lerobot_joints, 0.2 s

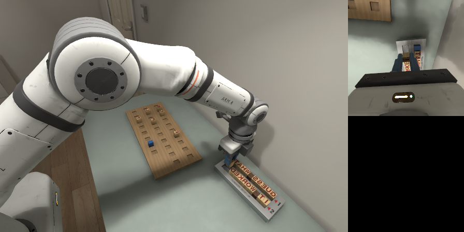R joints 6 48 76 0 55 79, 710 -63 920, 1 0 -100, 100 9 1, 19. Torso joints 511. Base. Camera 360 -267 1417, 39 65 -65, 87 -50 1
{"j1.pos": 5.6, "j2.pos": 48.1, "j3.pos": 76.0, "j4.pos": 0.0, "j5.pos": 55.3, "j6.pos": 79.2, "grip.pos": 17, "t1.pos": 510.5, "forward.pos": 0.0, "left.pos": 0.0, "turn_left.pos": 0.0}

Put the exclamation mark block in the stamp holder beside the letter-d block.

{"j1.pos": 5.5, "j2.pos": 49.0, "j3.pos": 76.5, "j4.pos": 0.0, "j5.pos": 54.0, "j6.pos": 79.2, "grip.pos": 8, "t1.pos": 510.5, "forward.pos": -0.2, "left.pos": 0.0, "turn_left.pos": 0.0}
